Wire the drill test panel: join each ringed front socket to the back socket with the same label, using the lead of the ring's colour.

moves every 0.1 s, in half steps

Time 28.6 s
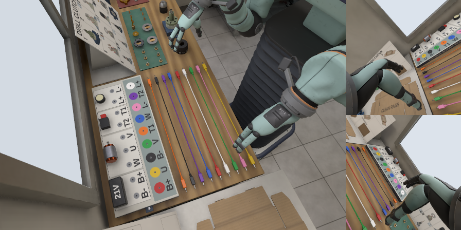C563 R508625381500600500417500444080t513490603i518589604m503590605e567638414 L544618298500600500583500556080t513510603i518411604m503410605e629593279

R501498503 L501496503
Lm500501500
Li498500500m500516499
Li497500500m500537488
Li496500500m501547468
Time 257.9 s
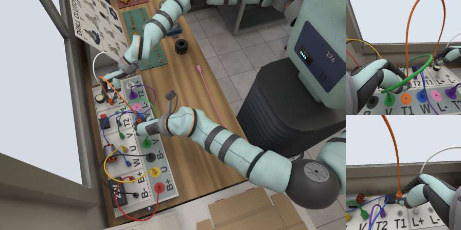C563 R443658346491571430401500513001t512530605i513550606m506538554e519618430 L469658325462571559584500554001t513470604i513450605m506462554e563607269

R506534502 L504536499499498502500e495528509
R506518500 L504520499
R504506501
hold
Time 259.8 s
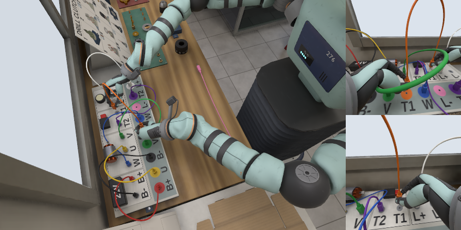C563 R443664346490571430401500513001t512530605i513550606m506538554e519621430 L470664325461571559584501555001t513470604i513450605m506462554e563611269

R504504499 L502502501498500499500
R503510497503500499500 L502508501496500501500
R503514497 L502512501496500501500
R503514497502500501500 L502514501
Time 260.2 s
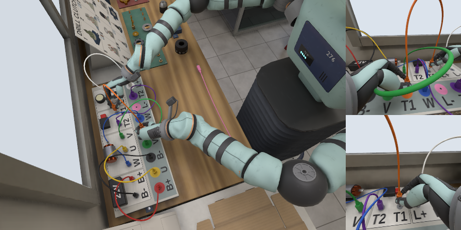C563 R443667346491571431401500513001t512530605i513550606m506538554e519623428 L469667325461572557584502555001t513470604i513450605m506462554e563613270

R503514499 L504514501
R504510501 L504510501
R504508501 L503506499
R504504499 L503504499
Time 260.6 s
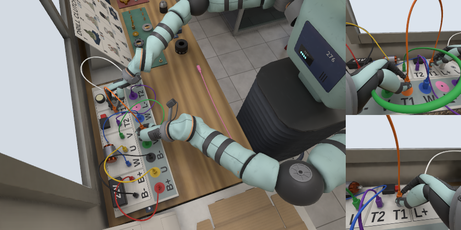C563 R443670346491572431401500513001t513530605i513550606m506538554e519624428 L469670325461572557584502555001t513470604i513450605m506462554e562615271

R504502499
Rt501509497i502491497 L502502501t500492498i501508498
Rt501510497i502490497 Lt500491497i501510497
Rt501511496i502489496m500500499 Lt500490497i502511497m500500499
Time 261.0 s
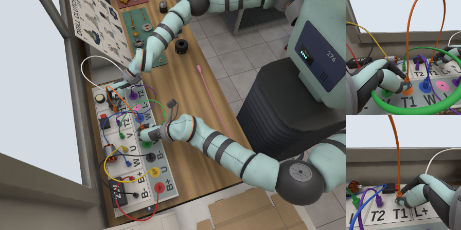C563 R443670346490572431401500513001t513530604i514550606m506538554e519625427 L469670325461572557584502555001t514470604i513450605m506462554e562616271

Rt501513496i501487496 L503500499498500499500t500488496i502512496
Rt501514495i501486495 Lt500487496i502514495
L502500501500500500500
Ri503485494
